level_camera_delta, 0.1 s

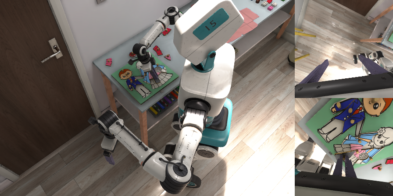R 27 1232 965, 35 94 0, -1 0 100, 10. L -156 1037 410, 0 100 0, 28 0 96, 128. Base. Camera 1304, -2 84 54, 100 2 0

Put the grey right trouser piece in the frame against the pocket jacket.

R450502469499474501490 L500501500500500500500 B500500500
